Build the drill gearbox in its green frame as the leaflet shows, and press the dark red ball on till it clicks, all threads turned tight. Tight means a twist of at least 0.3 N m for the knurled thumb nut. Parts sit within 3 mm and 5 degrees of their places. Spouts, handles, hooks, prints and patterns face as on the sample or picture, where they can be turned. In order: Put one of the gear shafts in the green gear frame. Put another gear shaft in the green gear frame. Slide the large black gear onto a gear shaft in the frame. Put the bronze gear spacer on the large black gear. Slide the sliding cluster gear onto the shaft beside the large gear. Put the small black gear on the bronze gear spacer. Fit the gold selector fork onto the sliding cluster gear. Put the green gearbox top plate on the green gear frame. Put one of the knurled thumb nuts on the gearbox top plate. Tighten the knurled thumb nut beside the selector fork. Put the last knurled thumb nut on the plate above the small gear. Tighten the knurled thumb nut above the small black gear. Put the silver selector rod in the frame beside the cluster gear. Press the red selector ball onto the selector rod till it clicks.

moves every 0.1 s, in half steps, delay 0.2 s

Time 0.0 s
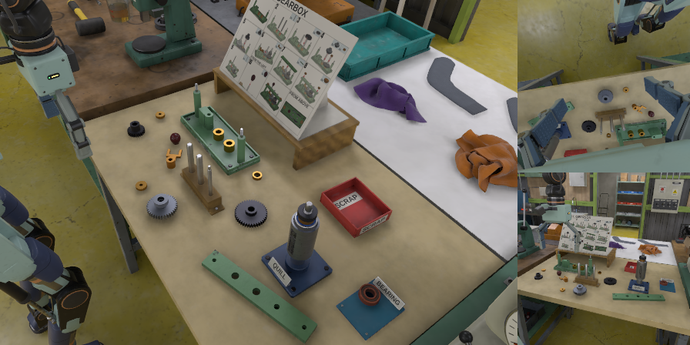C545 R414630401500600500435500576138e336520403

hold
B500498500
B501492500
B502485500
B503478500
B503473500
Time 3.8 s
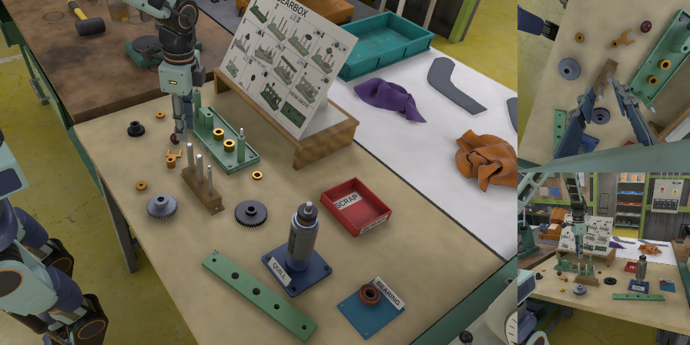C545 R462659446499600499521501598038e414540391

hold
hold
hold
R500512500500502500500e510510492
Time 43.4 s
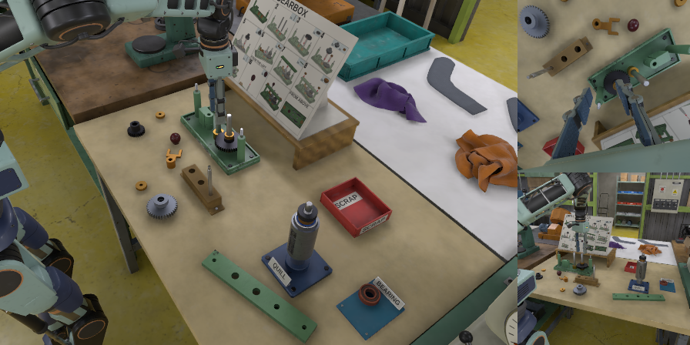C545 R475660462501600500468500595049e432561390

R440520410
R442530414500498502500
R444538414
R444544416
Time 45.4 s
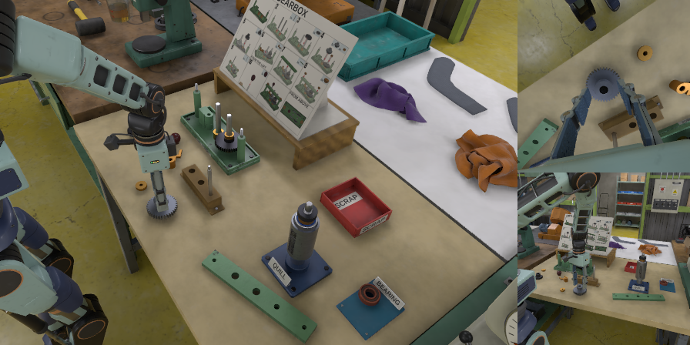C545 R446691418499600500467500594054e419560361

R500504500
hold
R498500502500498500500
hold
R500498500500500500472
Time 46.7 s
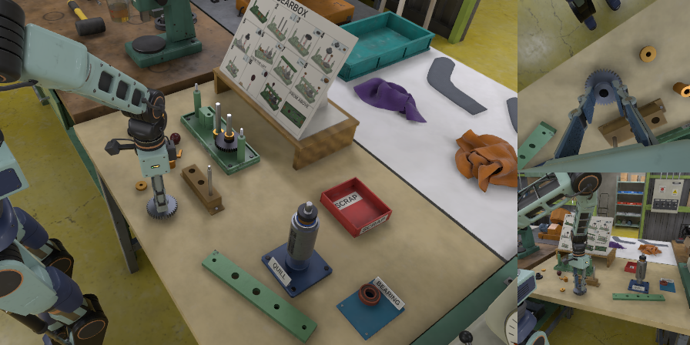C545 R446693418500600500466500594034e420561361

R508438518500498500500
R514422534500496500500
R524420554500492498500
R530428570500490498500
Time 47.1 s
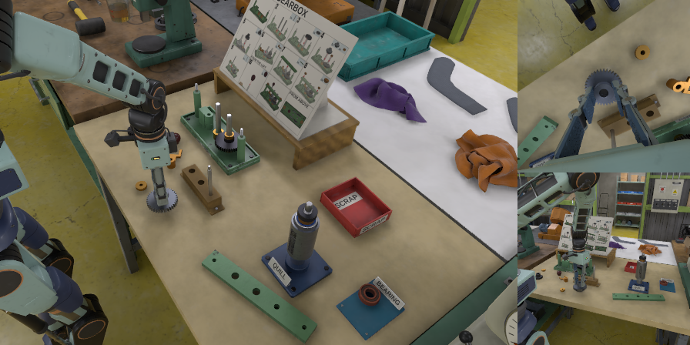C545 R447684421499600500465500594034e416555362

R534434580500490500500
R534440584500490500500
R536444586502490498500
R536448586502490498500
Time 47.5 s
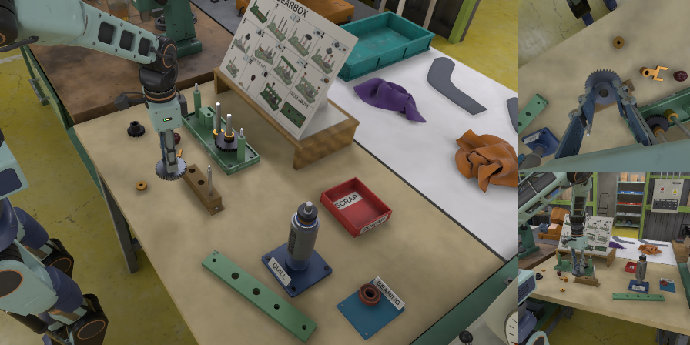C545 R454669436499600499459500591034e420553371

R538454588502490498500
R540460592500490500500
R540466594500490500500
R540472596502490498500
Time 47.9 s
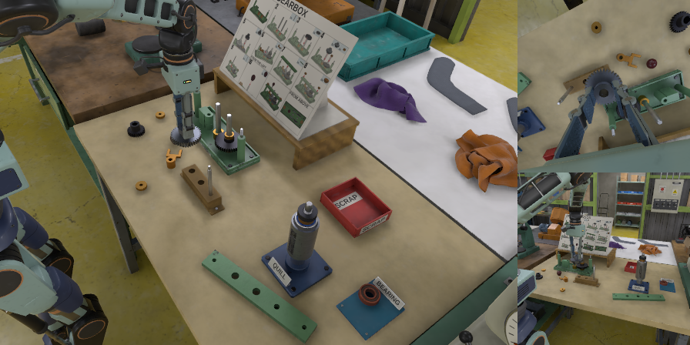C545 R462659455499600500452500588034e427555384

R540478594502490496500
R540482592500490498500
R536488582500492498500
R530494568502496498500
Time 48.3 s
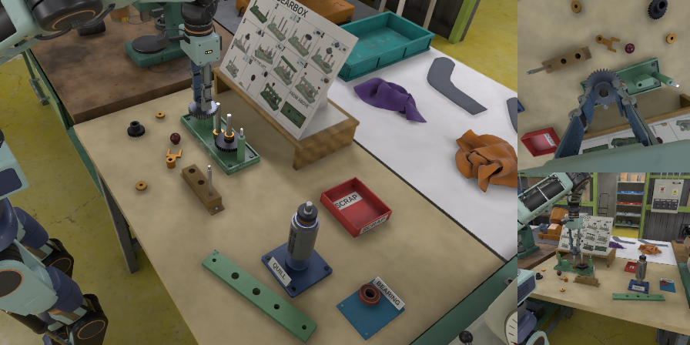C545 R470654475499600499445500584034e434562401

R518504544502498498500
R510512522
R504510508
hold
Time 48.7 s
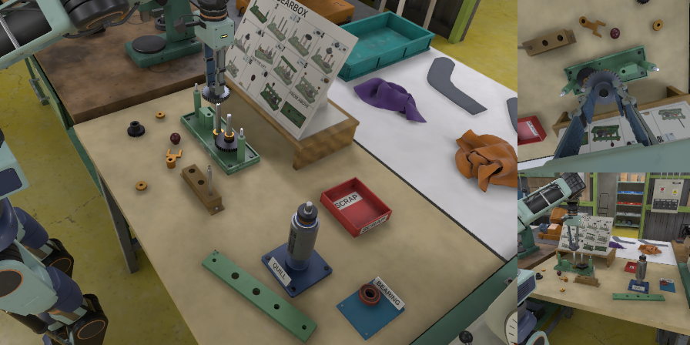C545 R475654488499600499443500582034e437568412

hold
hold
hold
hold
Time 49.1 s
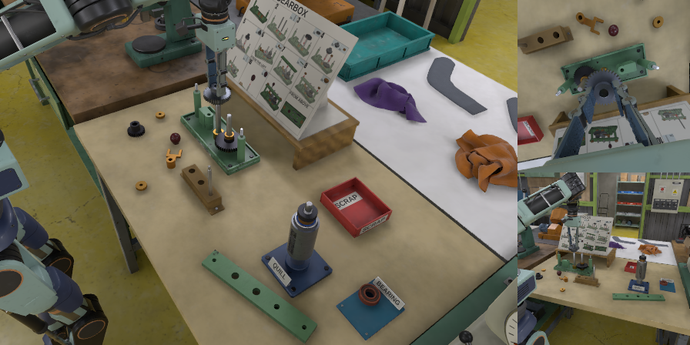C545 R476656489500600500443500582034e437568412

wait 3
R500496500
R500500500
R500504500502500500500
R500506500
R500506498
R498504500
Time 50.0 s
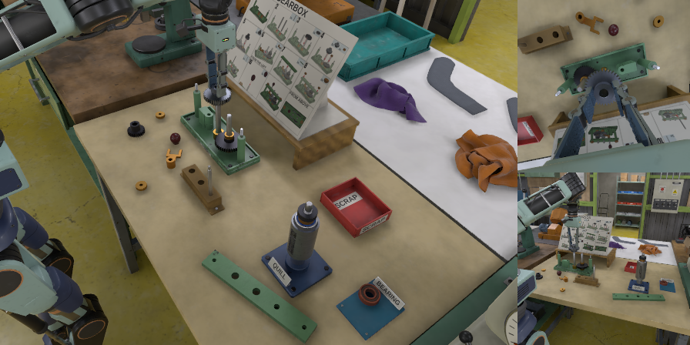C545 R476657489500600500443500582034e438569411

R498504500
R498504500
R500506500
R500506500
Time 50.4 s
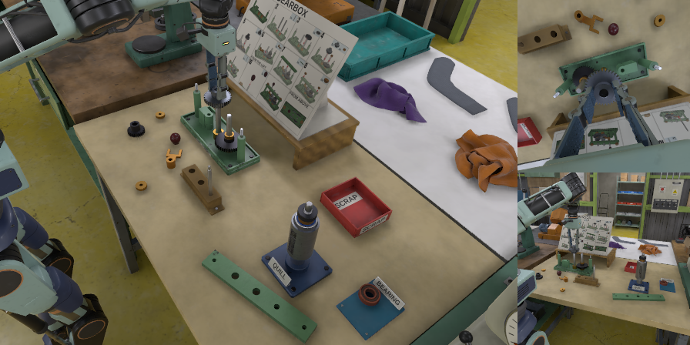C545 R476659489500600500443500582034e438570411

R498502500
hold
hold
hold
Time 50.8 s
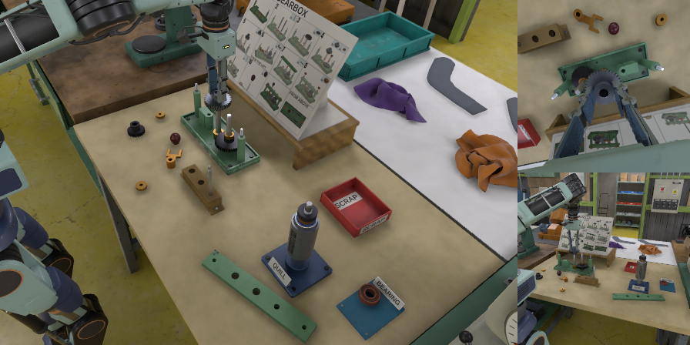C545 R476661489500600500443499582034e438570412

R500510498
R500526498
R500540500
R500546500
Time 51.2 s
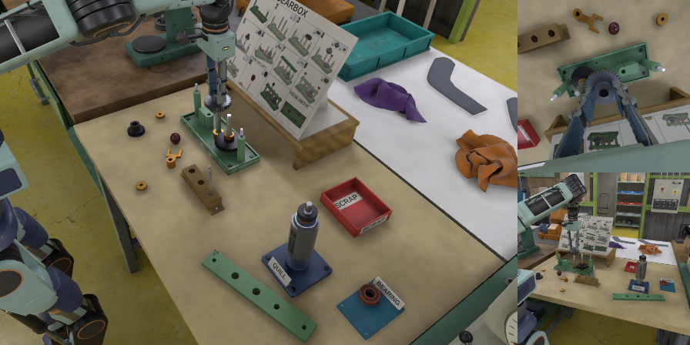C545 R476664489500600500443499582034e439572412

R498552500
R498554500
R500550498
R500540500
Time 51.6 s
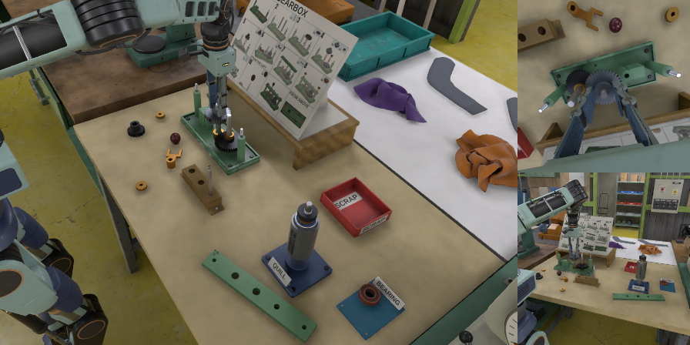C545 R476676489500600500443499582034e441578413

R500526500
R498516500
R498506498
hold
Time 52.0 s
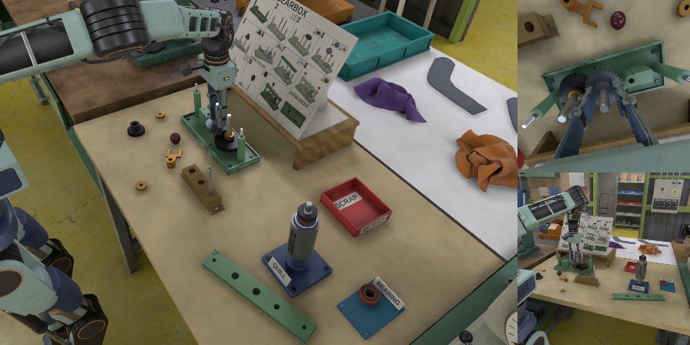C545 R476683489500600500443499582034e442581414

hold
R500496500
hold
hold
hold
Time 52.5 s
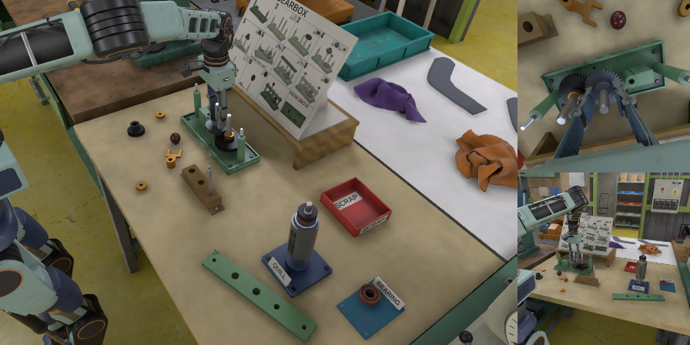C545 R476683489500600501443499582034e442581414

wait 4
R500496500500500500513
R500500500
hold
hold
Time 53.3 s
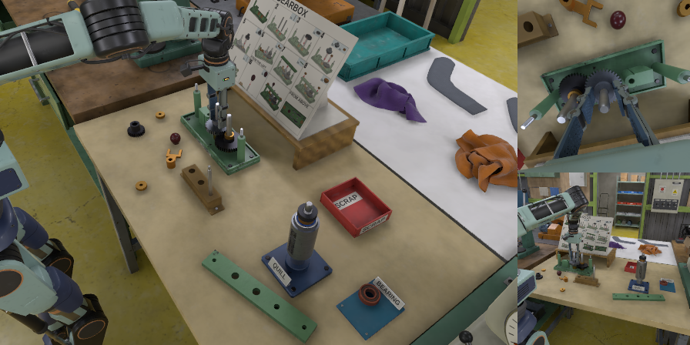C545 R476683489500600501443499582047e442581414

hold
R498490498
R496474498
R480462492500498500500
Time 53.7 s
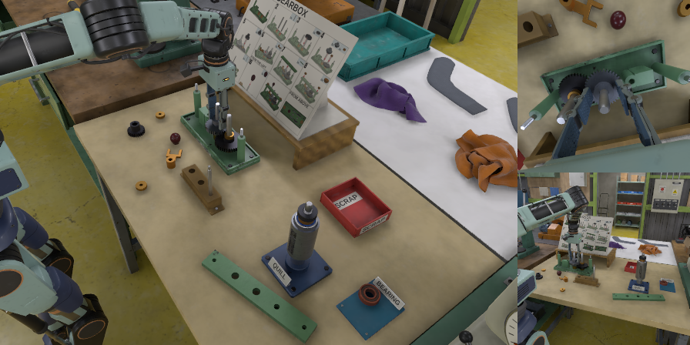C545 R476683489500600500443499582047e442581414

R460458486498496500500
R438470476498494500500
R420488472500494500500
R408502470500492500500
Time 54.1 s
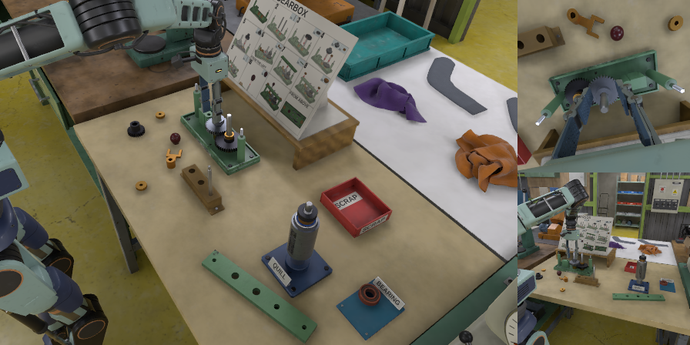C545 R468675486500600500441500580047e440573409

R404510476500490502500
R402514488500490502500
R402514500500492502500
R402514516500492502500
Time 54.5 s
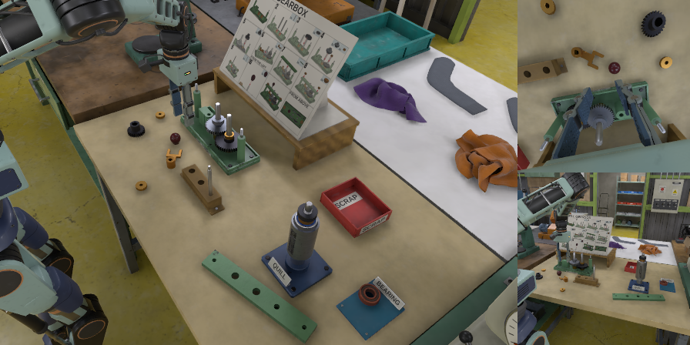C545 R448677481501600500436500576047e436565404

R408514530498490502500
R410514540498490502500
R416512546500492502500
R426512544500494500500
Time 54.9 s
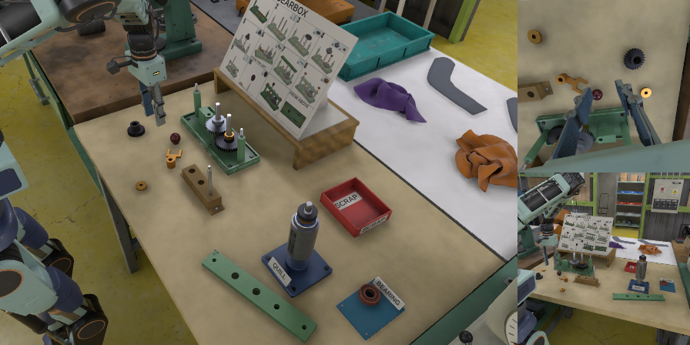C545 R427680486500600499430501572047e434563412

R438516536500494500500
R458520526
R476524514
R490518506502500502500
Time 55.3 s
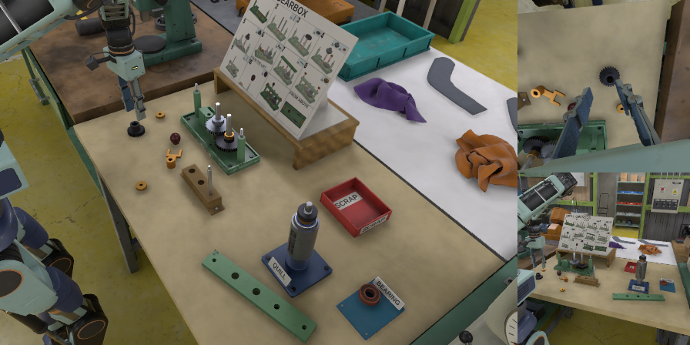C545 R414683493501600499428501569047e433564424

R498508502
hold
R500500500
hold
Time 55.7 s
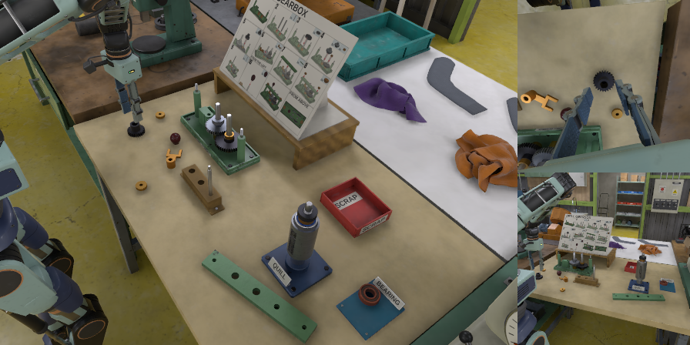C545 R413686494500600500428500569047e434566425

R500508500
R500522502
R500536502
R502544500
R500540500
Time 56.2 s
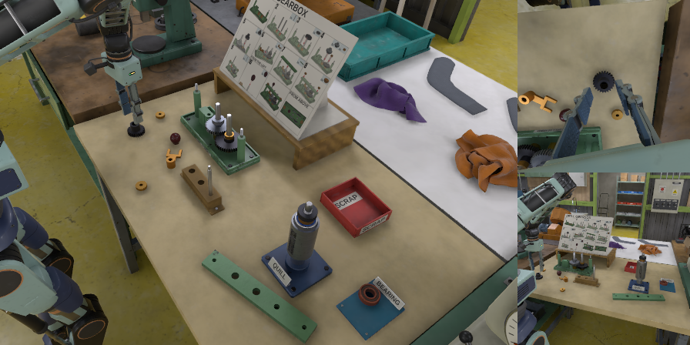C545 R412689494500600500428500569047e435568427

R500530500
R500518500
hold
hold
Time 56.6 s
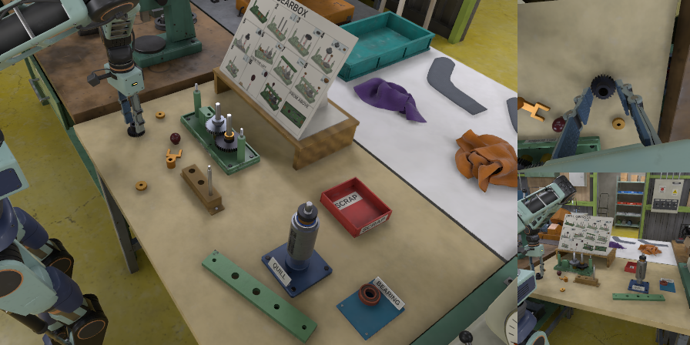C545 R412697494500600500428500569047e436573429

R500500500500500500471
R500500500
hold
hold
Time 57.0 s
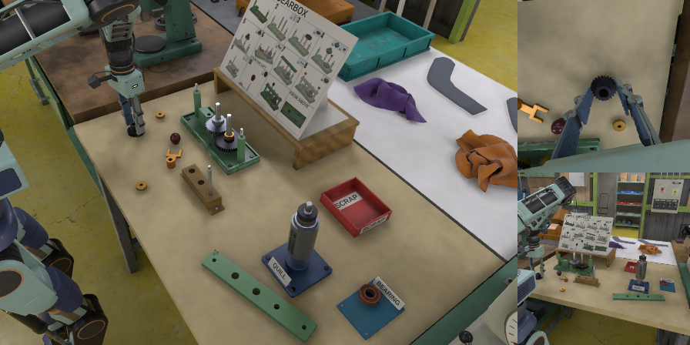C545 R413697495500600500428500569042e436573429

hold
hold
hold
R502488500
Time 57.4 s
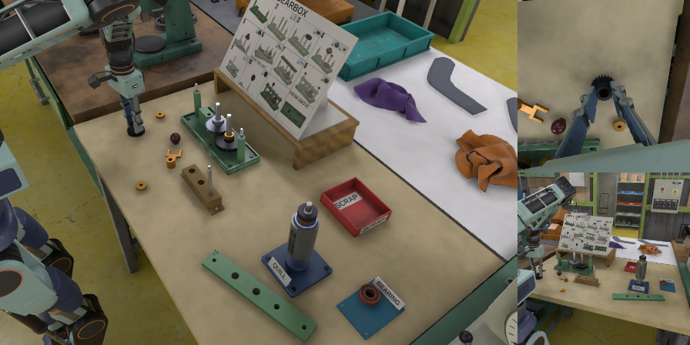C545 R413697495500600500428500569027e436573429

R502468500
R512448496
R526434492
R546428488
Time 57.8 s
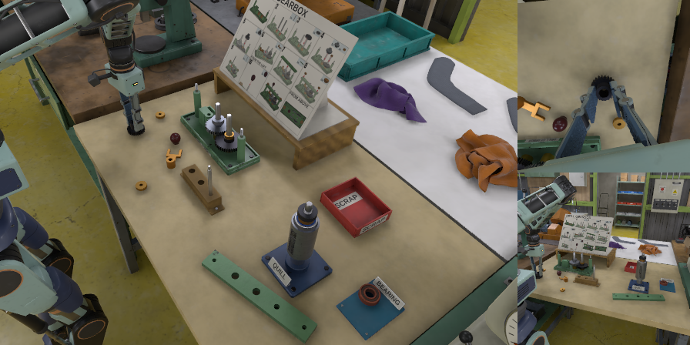C545 R413693494500600500428500569027e435569426

R562428484
R576434480
R582438478
R586444478
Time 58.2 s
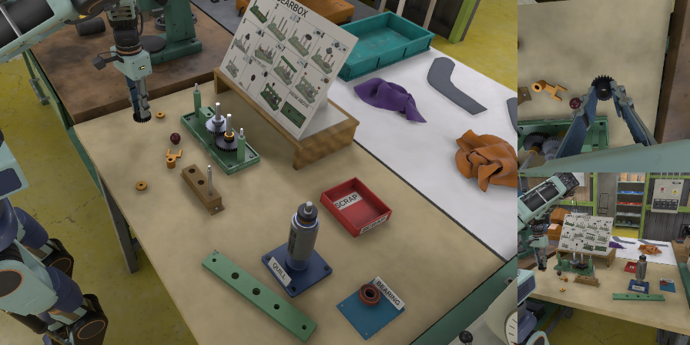C545 R424678492500600500428500569027e434563415

R588448478
R590454478
R592458476
R594466476
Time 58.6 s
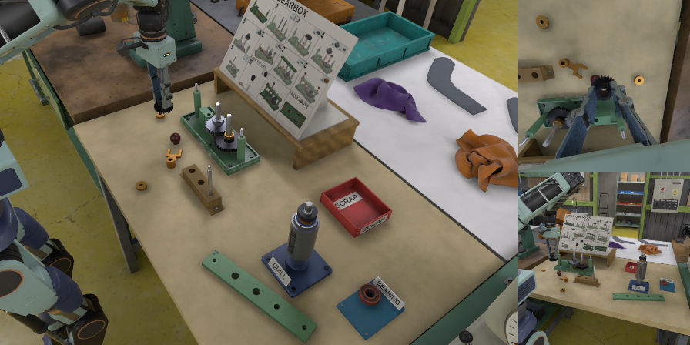C545 R443666487499600500428499569027e434561405

R598472474
R598478474
R596484474
R588490478
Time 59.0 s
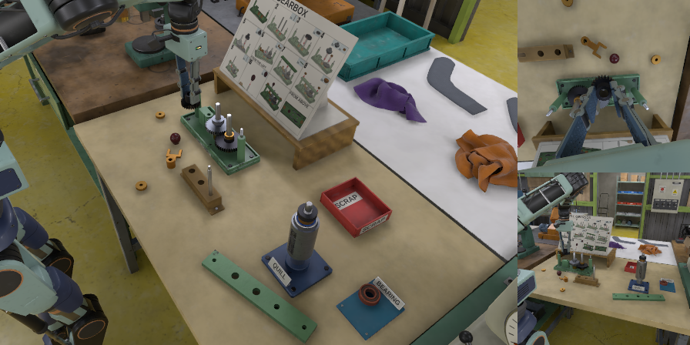C545 R464659482499600500427499569027e436565402

R576494480
R554504486
R532514492
R514516498
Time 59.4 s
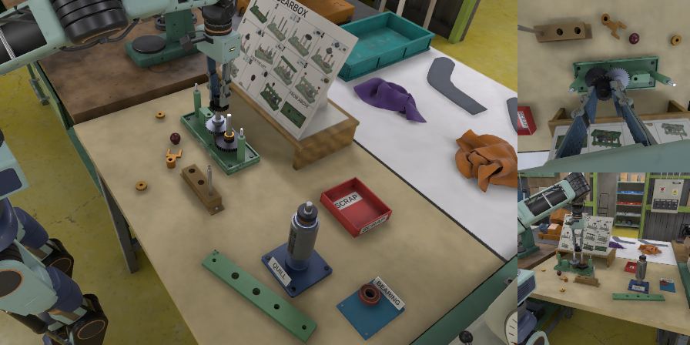C545 R482657477499600500428499569027e439570403

R504506500
hold
hold
hold
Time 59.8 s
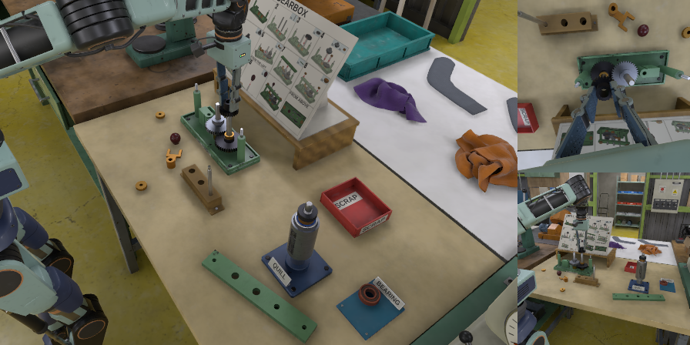C545 R485660477500600500427500569027e439572403

R500500500
R500506500
R500508500
R500508500
R500508500
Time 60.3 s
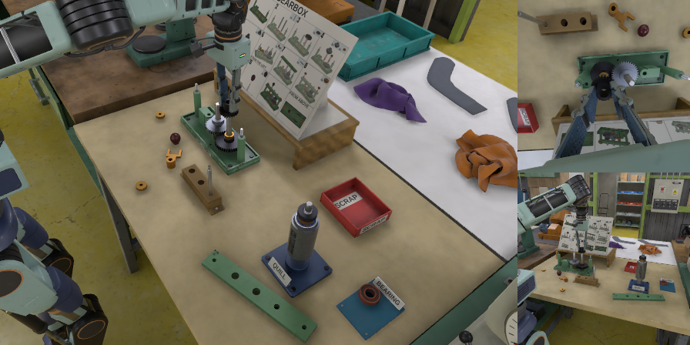C545 R485661477500600500427500569027e440572403

R500510500
R500508500
R500508500
R500508500
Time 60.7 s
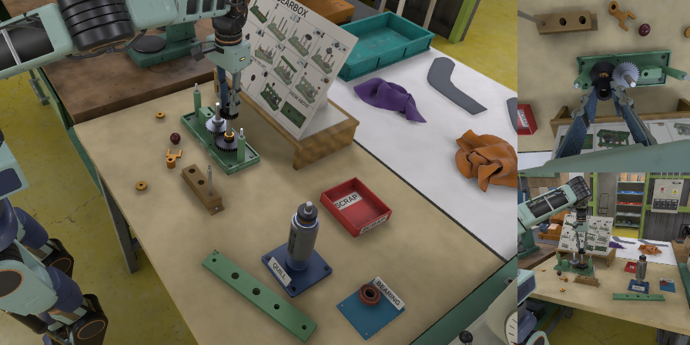C545 R485663477500600500427500569027e440573403

R498508500
R498506500
R500502498
hold
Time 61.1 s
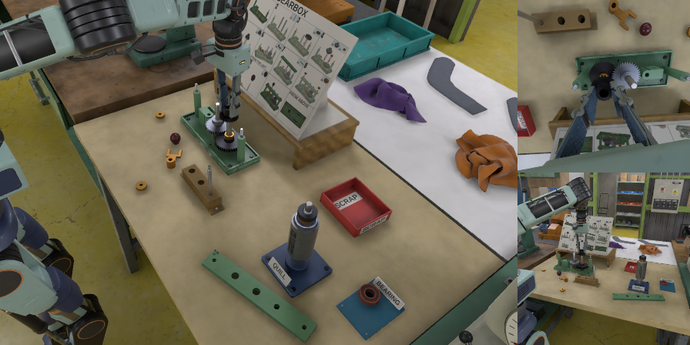C545 R484665477500600500427500569027e440574403

hold
hold
R500510500
R500524500
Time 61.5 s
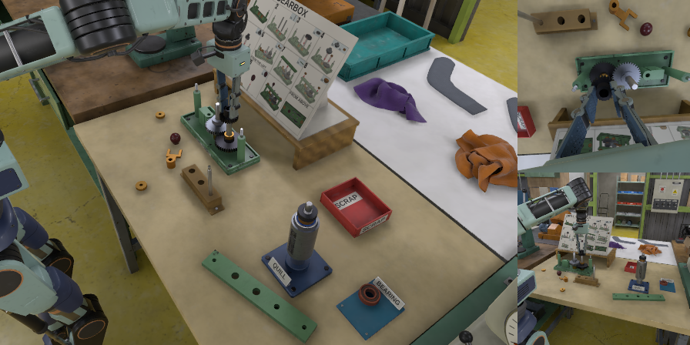C545 R485665477500600500428500569027e440574403

R498538500
R498544502
R500544500
R500538500
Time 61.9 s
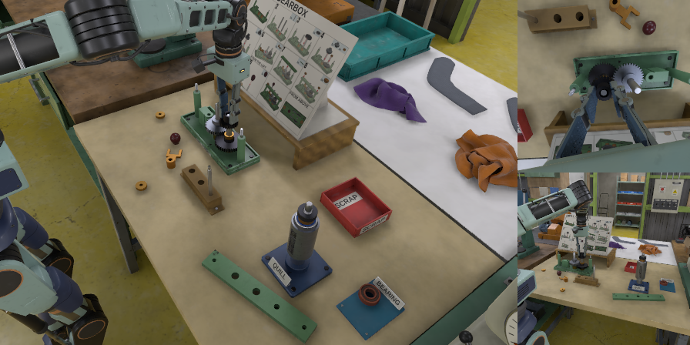C545 R484673477500600500428500569027e442578404

R500526500
R500516500
R500508500
hold
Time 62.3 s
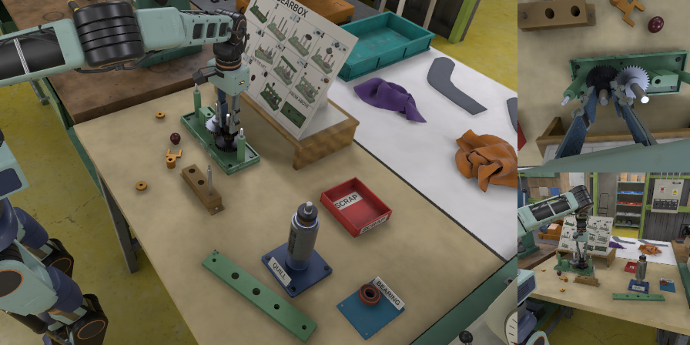C545 R485679477500600500428500569027e443581404

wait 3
R500502500
hold
hold
R500498500
hold
hold
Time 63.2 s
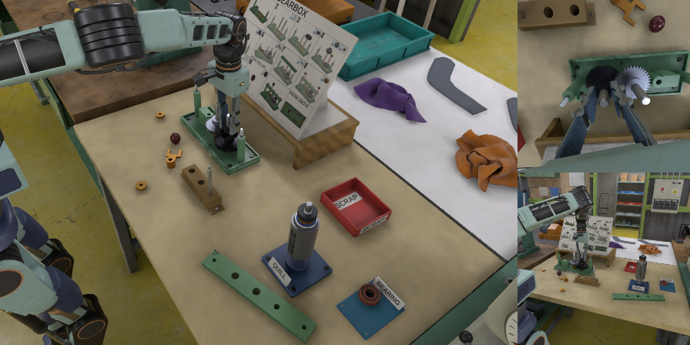C545 R485680477500600500428500569027e443581404

hold
R500500500500500500515
hold
hold
hold
